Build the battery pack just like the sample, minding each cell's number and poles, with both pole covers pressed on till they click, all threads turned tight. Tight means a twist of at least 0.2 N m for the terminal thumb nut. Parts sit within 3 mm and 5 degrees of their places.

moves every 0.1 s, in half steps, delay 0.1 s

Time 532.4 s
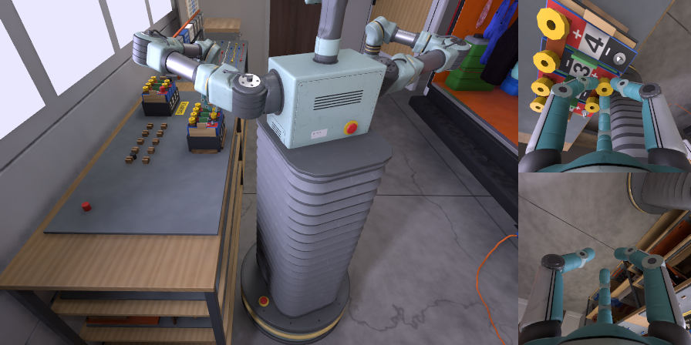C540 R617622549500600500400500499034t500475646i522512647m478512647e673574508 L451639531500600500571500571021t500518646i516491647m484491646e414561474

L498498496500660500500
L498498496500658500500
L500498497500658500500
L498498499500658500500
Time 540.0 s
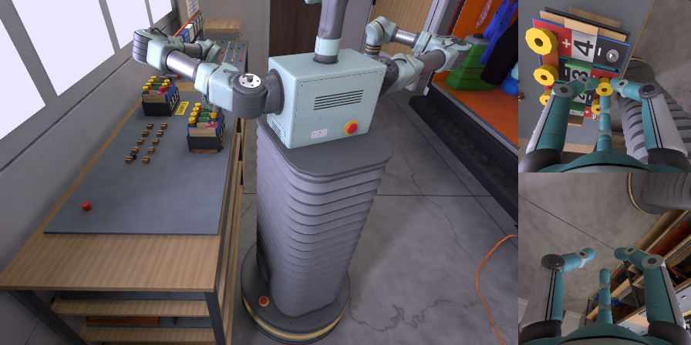C540 R617622549500600500400500499034t500475646i522512647m478512647e673574508 L451640531500600500584500554020t500518646i515491647m484492646e414560474

L498496499500636500500t500480489i475516482m526510484
L498496499500632500500
L498496499500622500500i476517482
L498496499500606500500t500481490
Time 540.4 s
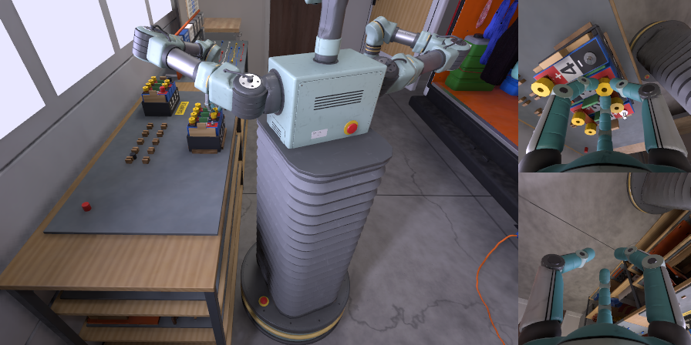C540 R617622549500600500400500499034t500475646i522512647m478512647e673574508 L451640531500600500599500485019t500517646i514490647m483493646e415558475

L497496498500574500500
Li478519483m528507484
L498496496
Li480521484m530504484
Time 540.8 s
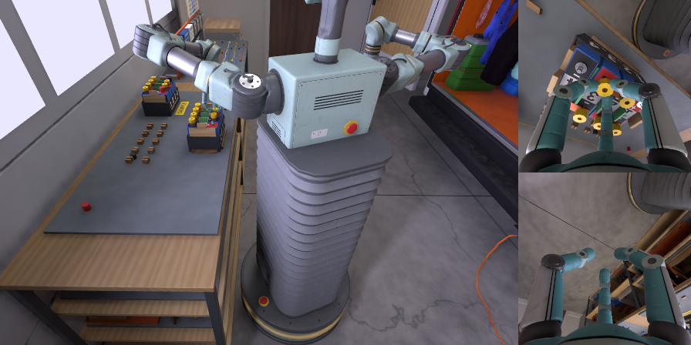C540 R617622549500600500400500499034t500475646i522512647m478512647e673574508 L451640531500600500589500455019t500517646i513489646m482495646e415557475

hold
hold
L498496496500520500500i480522483m530503484
L498496496500538500500
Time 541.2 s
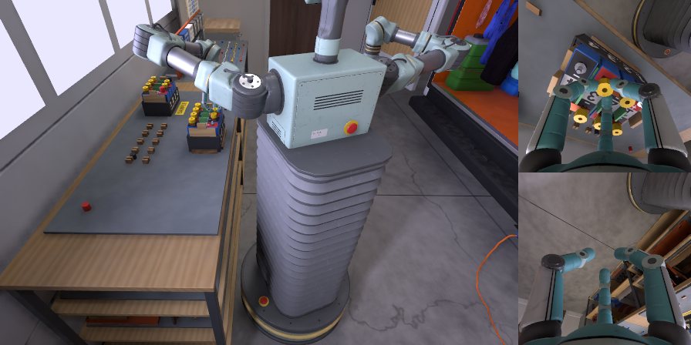C540 R617622549500600500400500499034t500475646i522512647m478512647e673574508 L451640531500600500587500451019t500517646i513489646m482495646e415557475

L498496496500560500500
L498496496500570500500t499481490i481523483m531502484
L497496498500572500500
L498496499500566500500t499481490i481524483m532501484
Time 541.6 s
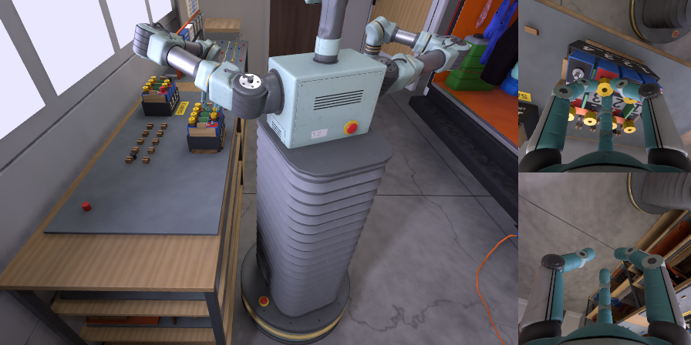C540 R617622549500600500400500499034t500475646i522512647m478512647e673574508 L451640531500600500569500428019t500517646i513488646m482495646e416556475

L498496499500548500500
Lt499481490i483527483m532500484
L498496496
Lt499480490i485528483
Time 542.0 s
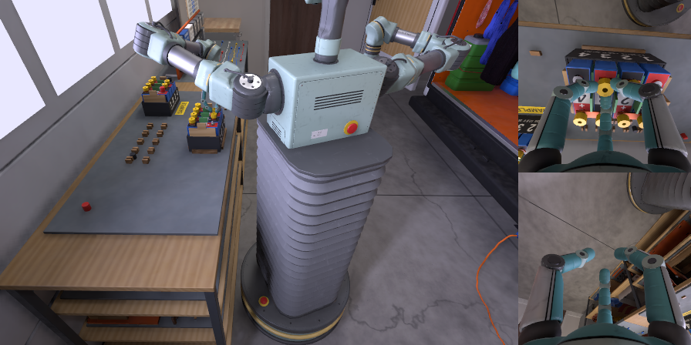C540 R617622549500600500400500499034t500475646i522512647m478512647e673574508 L451640531500600499554500416019t500518646i511488646m484493646e416556475

hold
Lt499480490i485529483
Lt499490495i489512492m516503493
Lt500500499i499500500m500501500
Lt500501500i501499500m499500500
L498496496t500502500i503499500m498498500
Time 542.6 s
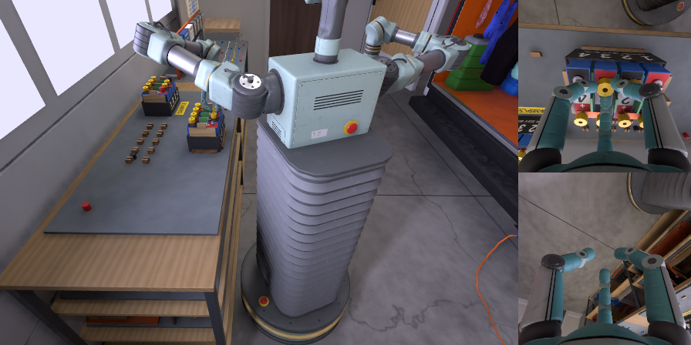C540 R617622549500600500400500499034t500475646i522512647m478512647e673574508 L451640532500600500553500415022t500519646i511486646m482493647e416556475

L498496496t500503500i504499500m498497500
Lt500507500i509498500m494495500
Lt500507500i510500500m495496500
Lt500504500i508501500
